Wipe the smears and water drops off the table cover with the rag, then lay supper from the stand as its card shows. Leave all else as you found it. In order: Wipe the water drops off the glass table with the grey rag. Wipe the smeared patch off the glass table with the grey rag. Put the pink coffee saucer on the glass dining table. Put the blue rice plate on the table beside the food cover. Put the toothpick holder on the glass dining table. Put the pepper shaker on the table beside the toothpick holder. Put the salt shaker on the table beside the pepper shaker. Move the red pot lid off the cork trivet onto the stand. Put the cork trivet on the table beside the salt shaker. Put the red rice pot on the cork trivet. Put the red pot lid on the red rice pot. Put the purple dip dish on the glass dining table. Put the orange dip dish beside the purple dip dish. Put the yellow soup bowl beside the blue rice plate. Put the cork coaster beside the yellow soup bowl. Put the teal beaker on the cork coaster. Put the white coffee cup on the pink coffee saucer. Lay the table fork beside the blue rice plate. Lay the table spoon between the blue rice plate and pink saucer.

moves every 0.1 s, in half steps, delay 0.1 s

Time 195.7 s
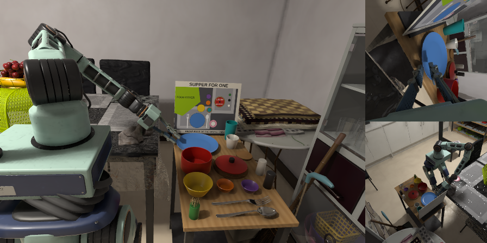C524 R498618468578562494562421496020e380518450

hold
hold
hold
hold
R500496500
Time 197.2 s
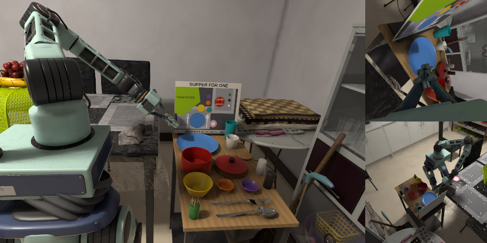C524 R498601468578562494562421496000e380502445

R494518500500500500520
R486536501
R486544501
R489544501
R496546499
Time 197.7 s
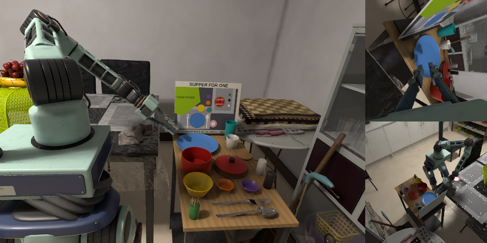C524 R495608469579562494562421496020e379508446

R501546498500500500500
R508538499
R514530499500500500500
R520518498
R521508500
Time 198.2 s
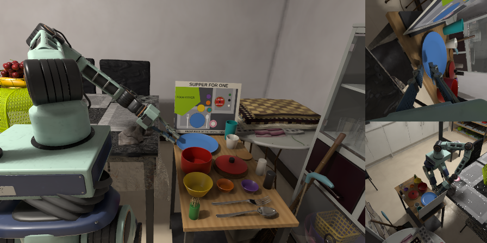C524 R497618468579561494561421496020e379518449

R523504498
R521502497
R514500499
R506498500
hold
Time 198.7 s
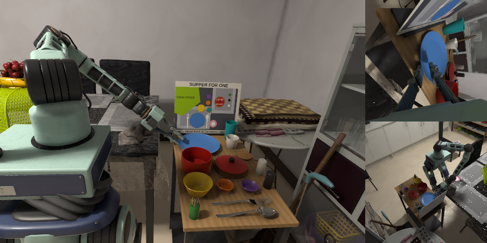C524 R502619468579562494561421496020e383519452

R500498500500500500480
R500500500
hold
hold
hold
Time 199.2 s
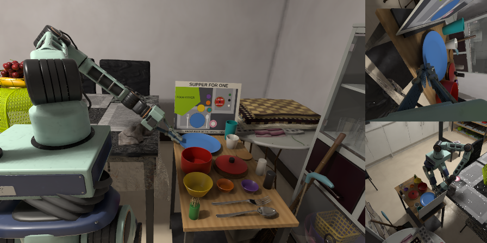C524 R502619468579562494561421496003e383519452

hold
R499496502
R499476502
R500454500
R501442498
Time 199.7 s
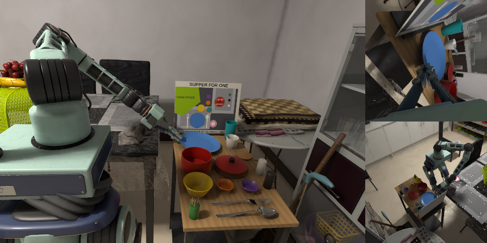C524 R502616468578562494562421496002e383517451

R500438500
R498446499
R500456500
R500474500
hold
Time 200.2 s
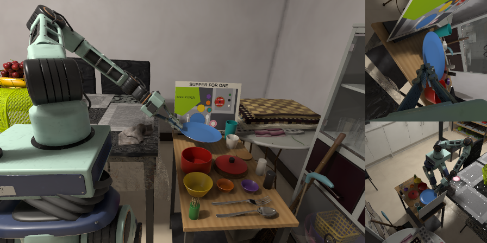C524 R502602468578562494562422496002e384504447

hold
hold
R483494504500510497500
R467488509500520497500
R449482514501528498500
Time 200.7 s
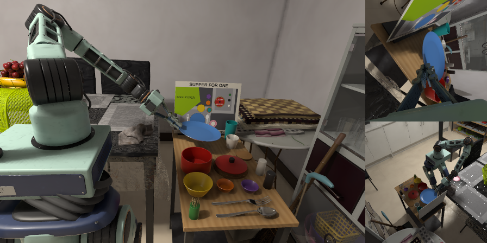C524 R500601468578561490561421493002e383503447

R442480514501534498500
R435478516501536498500
R433478517500536500500
R433480517500536500500
R435482516498536499500
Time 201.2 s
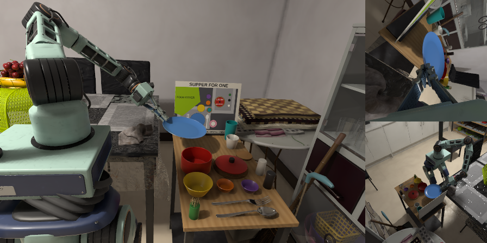C524 R483595473571562466555421473002e382502445

R437484512498536499500e508524515
R441486511501536498500
R441488511501538498500
R441490511498538499500
R444492510498538499500
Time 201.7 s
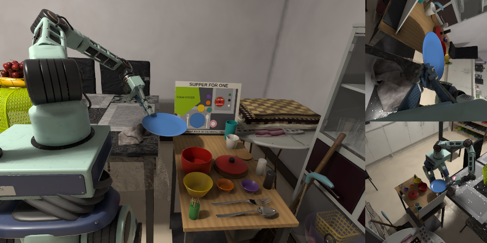C524 R466591476555561443542421455002e385507449

R444494508500538500500
R445496506500536500500
R448500506498536499500
R449502504498538499500
R451502503500538500500
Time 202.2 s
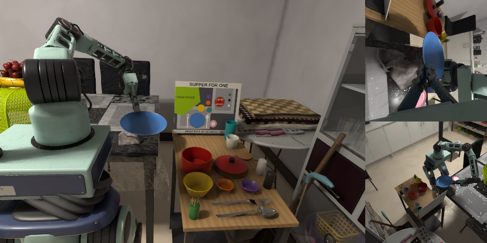C524 R453589478535561429526421445002e393512455

R449502502500538500500
R448504500500538500500
R449506499500538500500
R450508497499538502500
R450508494499538502500
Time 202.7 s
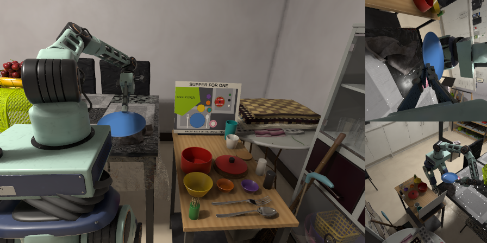C524 R437590478505562421503421438002e400515458

R451508493498538499500e529480503
R450510492498538499500e536468501
R451510493500538500500e533466499
R450510492500538500500e518472497
R450510492500536500500
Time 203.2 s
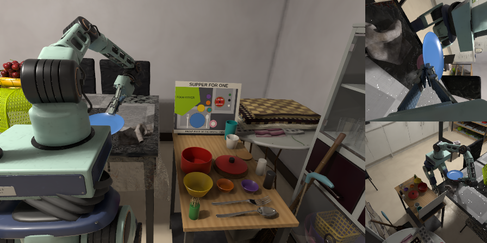C524 R425593477480561424483421441002e407510458

R451510490500536500500
R451512487499536502500
R448512485499536502500
R443514484500536500500
R440514484500536500500
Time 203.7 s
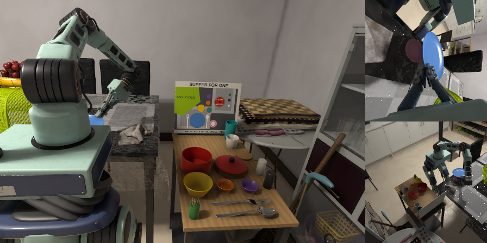C524 R411596473454561436464421450002e406503456

R442514482498536499500
R443516481497536500500
R446516480499536502500
R450516482500536500500e482480485
R453516484500534500500
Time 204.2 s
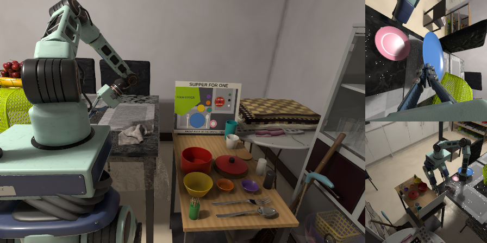C524 R394601468433561458448421467002e402495451

R452522486500530500500
R452530486499528502500
R464532490497522500500
R477528496498516499500
R490526499500508500500
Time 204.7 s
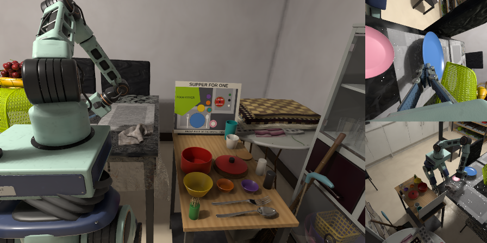C524 R382609465425562477441421482002e398493448

R494526498
R498526499
R500522500e497524510
R502514501
hold
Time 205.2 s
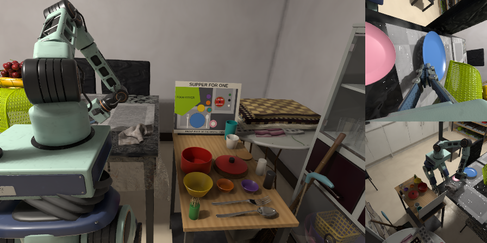C524 R381615465424561478441421484002e397498451

R500502500
hold
R500500500500500500514
R500500500
hold
hold
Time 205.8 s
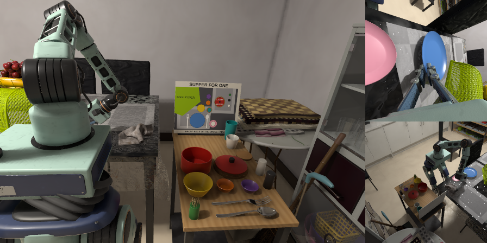C524 R381615465424561478441421484013e397499451

R503500500
R517500504
R532496509
R535484511
R531470510
